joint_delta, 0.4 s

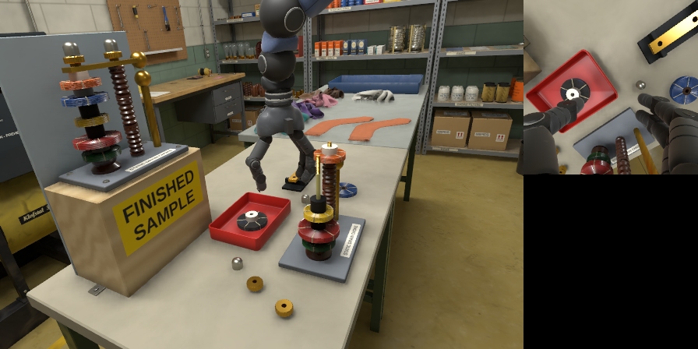R joints -23 125 -6 109 -49 19 -86, 592 -669 979, 1 0 -100, -88 -47 0, 88, tips 0 -56 176, 15 54 178, -15 54 178. Torso joints 704. Base. Camera 560 31 1306, 11 -91 -41, -99 -8 -8

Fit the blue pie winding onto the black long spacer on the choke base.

R644463355527474483528501t500501500i500500500m500500500 B500500500
